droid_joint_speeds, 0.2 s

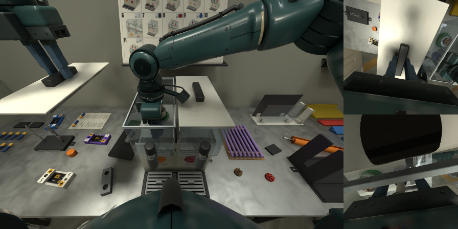R joints 123 4 -110 96 123 -72 171, 376 51 244, 0 -1 -100, -100 0 0, 60. L joints 137 53 -104 97 -59 110 -134, 395 276 421, 0 -1 -100, 0 -100 1, 21. Torso joints 384. Base. Head 0 41. Camera 114 0 532, 75 0 -66, 0 -100 0

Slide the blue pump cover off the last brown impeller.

[0.01, 0.00, 0.01, 0.00, 0.01, -0.01, 0.00, 0.45, 0.00, 0.00, 0.00, 0.00, 0.00, 0.00, 0.00, 1.00, 0.000, 0.000, 0.000, 0.00, 0.00, 0.00]
